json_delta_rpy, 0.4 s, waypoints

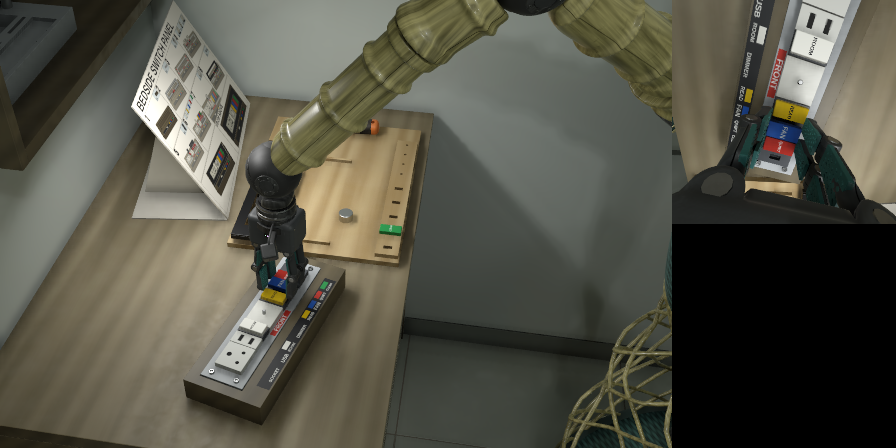R 766 -333 865, 0 0 -100, 71 -71 0, 41. Base. Camera 1052 649 1868, -28 -70 -65, -93 36 0

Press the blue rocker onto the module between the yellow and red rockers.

{"arm": {"position": {"x": 0.1, "y": 0.1, "z": -6.0}, "rotation": {"roll": 0.0, "pitch": -0.1, "yaw": 0.0}, "grip": 0.28}, "base": {"forward": 0.0, "left": 0.1, "turn_left": 0.0}}
